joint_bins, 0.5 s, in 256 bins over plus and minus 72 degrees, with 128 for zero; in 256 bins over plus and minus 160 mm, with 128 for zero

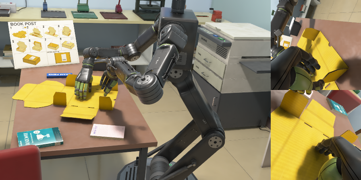R joints 38 18 -49 86 63 -70 -39, 445 6 17, -2 2 -100, 14 99 2, 85, tips 15 -3 124, 21 98 126, 4 96 125, -13 98 122, -28 98 106. L joints 32 66 -58 137 61 -48 -36, 321 137 100, 38 -2 -92, 5 100 0, 25, tips 15 -27 124, 21 -66 126, 4 -67 125, -12 -68 122, -28 -69 109. Torso joints 432. Base. Camera 138 1578 762, 3 -91 -40, -100 -6 8

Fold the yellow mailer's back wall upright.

128 128 128 128 128 128 128 255 128 127 128 128 128 128 128 130 128 128 128 128 128 128 128 122 127 125 122 123 135 124 33 128 124 128 128 132 128 128 132 128 128 133 128 128 132 128 128 128 128 128
